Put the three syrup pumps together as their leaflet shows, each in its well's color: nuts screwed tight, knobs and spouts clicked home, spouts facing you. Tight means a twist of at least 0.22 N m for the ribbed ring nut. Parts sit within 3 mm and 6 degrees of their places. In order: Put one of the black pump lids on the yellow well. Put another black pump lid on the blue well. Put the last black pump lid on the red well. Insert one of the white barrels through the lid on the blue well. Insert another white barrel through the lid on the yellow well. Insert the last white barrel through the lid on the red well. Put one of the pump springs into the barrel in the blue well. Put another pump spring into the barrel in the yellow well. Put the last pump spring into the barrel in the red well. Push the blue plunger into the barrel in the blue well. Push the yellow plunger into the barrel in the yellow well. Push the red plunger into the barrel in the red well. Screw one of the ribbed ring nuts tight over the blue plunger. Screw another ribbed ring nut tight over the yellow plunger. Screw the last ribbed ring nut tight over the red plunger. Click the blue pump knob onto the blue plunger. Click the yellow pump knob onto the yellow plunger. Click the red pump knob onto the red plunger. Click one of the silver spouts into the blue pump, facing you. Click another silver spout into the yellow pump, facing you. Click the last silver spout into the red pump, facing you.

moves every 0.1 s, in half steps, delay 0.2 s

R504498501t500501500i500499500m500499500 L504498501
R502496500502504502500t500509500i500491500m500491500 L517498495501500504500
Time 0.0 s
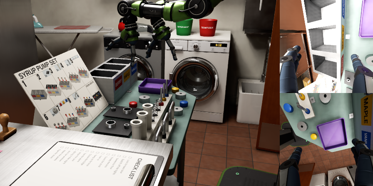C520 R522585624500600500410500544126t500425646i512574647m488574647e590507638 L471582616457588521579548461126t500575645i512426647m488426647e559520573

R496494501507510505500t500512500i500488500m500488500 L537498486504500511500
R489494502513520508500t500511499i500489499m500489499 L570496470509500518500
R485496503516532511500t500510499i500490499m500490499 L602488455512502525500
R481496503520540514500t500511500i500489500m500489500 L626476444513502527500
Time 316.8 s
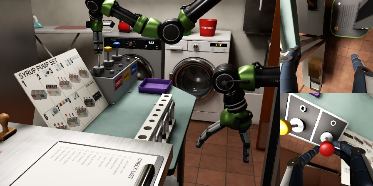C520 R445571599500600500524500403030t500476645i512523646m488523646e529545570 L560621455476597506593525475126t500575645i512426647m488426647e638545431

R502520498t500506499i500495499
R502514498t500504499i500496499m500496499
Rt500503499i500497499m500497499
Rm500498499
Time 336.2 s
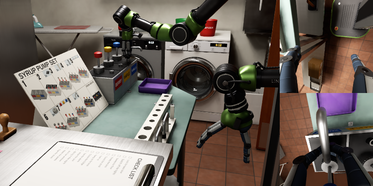C520 R479591655501600503472503404000t500489644i512494639m488513646e544552592 L561621455475597506593525475126t500575645i512426647m488426647e638545431

Rt500527483i500494497m500475488
Rt500528483i500493497m500474488
Rt500530481i500491496m500472486
Rt500532479i500490495m500470485
R501530496
R501518496t500531479
R501506496t500524486i500493497m500477490
R501504496t500509496i500498499m500492497
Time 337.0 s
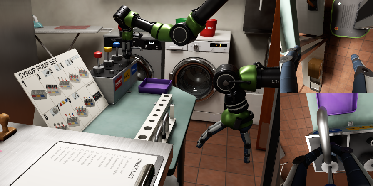C520 R479591655500600503471503404000t500490643i512493638m488513646e545552592 L561621455475597506593526475126t500575645i512426647m488426647e638545431

Rt500499500i500501500m500501500
Rt500498500i500502500m500502500
Rt500497500i500504500m500503500
Rt500497500i500506501m500503500
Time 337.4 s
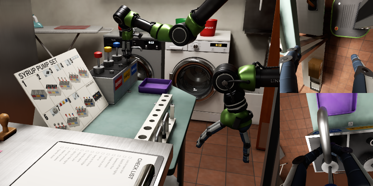C520 R479591655501600502471502404000t500489643i512493638m488514646e545552592 L560621455475597506593525475126t500575645i512426647m488426647e638545432

Rt500490501i500526506m500510500
Rt500490502i500530509m500511500
Rt500491502i500535510m500506500
Ri500537510m500501500
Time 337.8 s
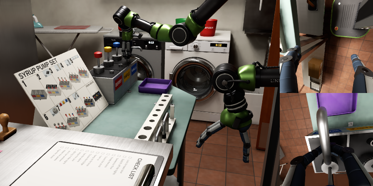C520 R479591655502600502472503404006t500484643i512496636m488519646e545552592 L560621455475597506593525475126t500575645i512426647m488426647e638545431

Ri500531506
R500492498i500504501
R502482498i500491499
R504460499i500488499
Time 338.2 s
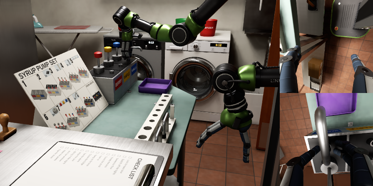C520 R478592655502600502472503404036t500476645i512534647m488525646e545552592 L560621455476597506594525475126t500575645i512426647m488426647e638545431

R502438498
R501406494500498500500
R501380486500494500500t500501500i500497500m500498500
R499362469500488500500t500506498i500496499m500496499
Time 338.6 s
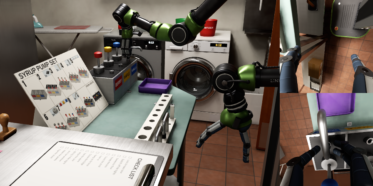C520 R479587655502600502472503404032t500476645i512525647m488525646e544551592 L560621455475597506593525475126t500575645i512426647m488426647e638545431

R501358451500480500500t500501500i500498500m500498500
R504374423500472500500t500506498i500495499m500496499
R506398397500464500500t500498501i500500501m500501501
R509434374498458500500m500501501
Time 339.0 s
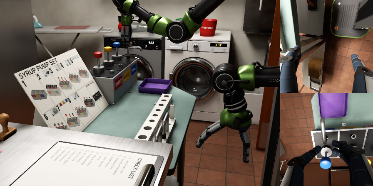C520 R478568651501600502477503403026t500479644i512522646m488522646e541549593 L560621455476597506593525475126t500575645i512426647m488426647e638545431

R514466356498454500500t500496501
R517496349498454500500i500501500
R522516345498454500500
R526530348498456500500
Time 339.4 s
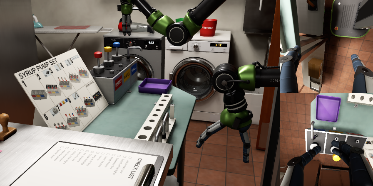C520 R479555634500600503497503400027t500477645i512522647m488522647e541551586 L560621455476597506593525475126t500575645i512426647m488426647e638545431

R530538349498458500500
R533544352498460500500
R535546352498462500500
R537548354498462500500
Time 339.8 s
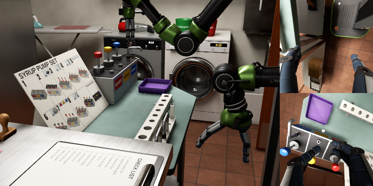C520 R482559610500600502521502402029t500476645i512522647m488522647e548560574 L560621455476597506593525475126t500575645i512426647m488426647e638545431

R539548355498462500500
R541548355498464500500
R543548355498464500500
R543546355498464498500
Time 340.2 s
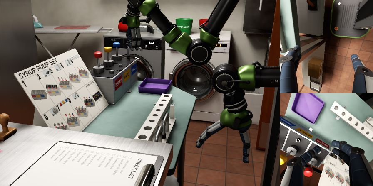C520 R488566588499600502541502409029t500476645i512522647m488522647e560567563 L560621455476597506594525475126t500575645i512426647m488426647e638545431

R543546355498464500500
R542544357498466500500
R545544356498466500500
R545544356498466500500
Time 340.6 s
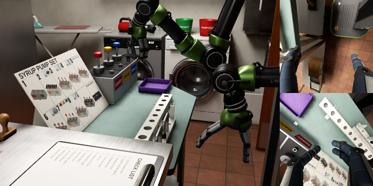C520 R494573565500600502558502418029t500476645i512522647m488522647e571572556 L560621455476597506593525475126t500575645i512426647m488426647e638545431

R545544356498466500500
R545544356498464500500
R545544356498464500500
R545544356498464498500
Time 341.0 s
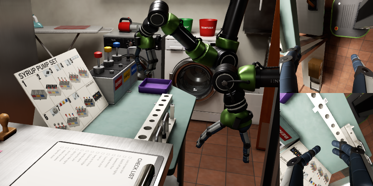C520 R501580542499600502572502430029t500476645i512522647m488522647e580574553 L560621455475597506593525475126t500575645i512426647m488426647e638545431

R543546355496464497500
R541548355496464499500
R538552357496464499500
R536556360498464500500
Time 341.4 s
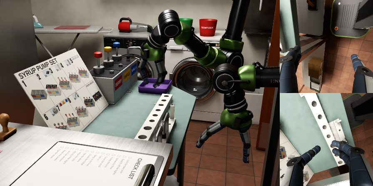C520 R507587520500600502584501446029t500476645i512522647m488522647e585574551 L560621455475597506593525475126t500575645i512426647m488426647e638545431

R532562368498464500500
R526562393498470500500
R518558424498476500500
R509540459
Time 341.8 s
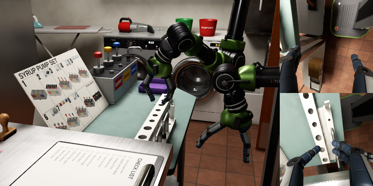C520 R513596498500600501593501463029t500476645i512522647m488522647e585574547 L560621455475597506593525475126t500575645i512426647m488426647e638545431

R505522483498492500500
hold
hold
hold
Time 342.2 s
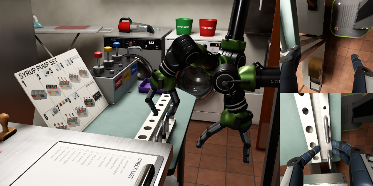C520 R515603488500600501596500472029t500476645i512522647m488522647e586574545 L560621455475597506593525475126t500575645i512426647m488426647e638545431

R500500500
R500504500
R500522502
R501546504
R501574506
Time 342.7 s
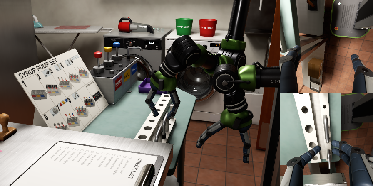C520 R515604488500600500596500473029t500476645i512522647m488522647e586574545 L560621455475597506593525475126t500575645i512426647m488426647e638545431

R501590504
R500586502
R502570502t500504500i500495500m500496500
R502546502m500495500
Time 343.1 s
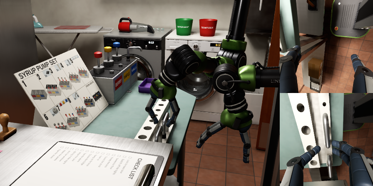C520 R515613488500600501596500473029t500476645i512522647m488522647e587574547 L560621455475597506593525475126t500575645i512426647m488426647e638545431

Rt500504500i500495500m500495500
R500510500t500504500i500494500m500495500
Rt500504500i500495500m500495500
Rt500504500i500494500m500495500
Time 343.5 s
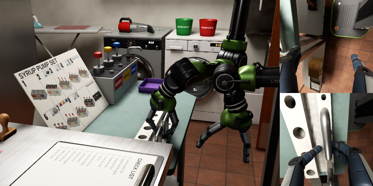C520 R515622489500600500596500473021t500480645i512518647m488518647e588574548 L560621455475597506593525475126t500575645i512426647m488426647e638545431

Rt500504500i500495500m500495500
Rt500504500i500500499m500500499
Rt500504500i500501499
R500500502t500507497i500492497m500492497
